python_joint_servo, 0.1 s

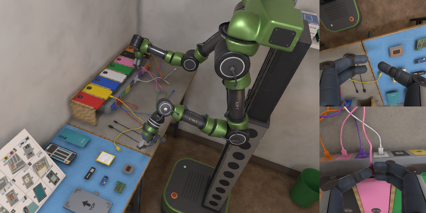R joints -4 28 73 -43 -98 -93, 647 -260 131, 7 -4 -100, -1 100 -4, 3, tips 0 -10 129, 12 10 131, -12 10 131. L joints 12 -26 133 -33 -81 -123, 326 331 122, 8 1 -100, 34 94 3, 18, tips 0 18 129, 12 -17 131, -12 -17 131. Torso joints 749. Base. Camera 82 1015 1063, 21 -70 -68, -93 -36 9
right.servo_j([-0.072, 0.495, 1.277, -0.749, -1.714, -1.616])
right.gripper.move(0.003)
right.move_thumb(0.000, -0.010, 0.129)
right.move_index(0.012, 0.010, 0.131)
right.move_middle(-0.012, 0.010, 0.131)
left.servo_j([0.204, -0.449, 2.321, -0.579, -1.410, -2.143])
left.gripper.move(0.018)
left.move_thumb(0.000, 0.018, 0.129)
left.move_index(0.012, -0.017, 0.131)
left.move_middle(-0.012, -0.017, 0.131)
torso.move(0.749)
base.move(0.000, 0.000, 0.000)

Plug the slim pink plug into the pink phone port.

right.servo_j([-0.070, 0.491, 1.280, -0.747, -1.669, -1.649])
right.gripper.move(0.000)
right.move_thumb(0.000, 0.010, 0.112)
right.move_index(0.012, -0.007, 0.121)
right.move_middle(-0.012, -0.007, 0.121)
left.servo_j([0.203, -0.446, 2.319, -0.580, -1.411, -2.143])
left.move_middle(-0.012, -0.018, 0.131)
